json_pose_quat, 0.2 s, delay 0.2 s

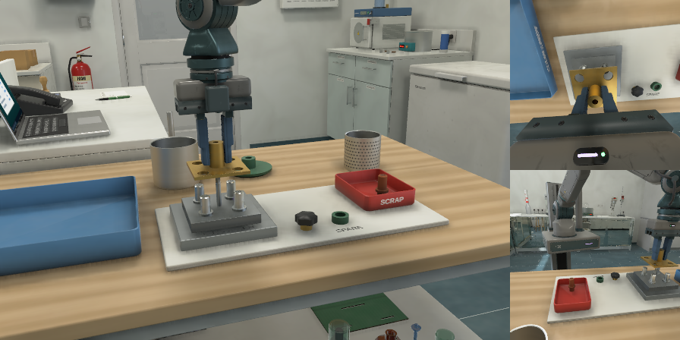R 657 183 128, -1 0 -100, -27 -96 0, 24. Base. Camera 24 495 333, 81 -49 -31, -53 -85 -3
{"arm": {"position": [0.657, 0.183, 0.128], "rotation": [0.001, -0.990, 0.138, 0.005], "gripper": 0.024}, "base": [0.000, 0.000, 0.000]}

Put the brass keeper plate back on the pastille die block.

{"arm": {"position": [0.657, 0.184, 0.122], "gripper": 0.014}}
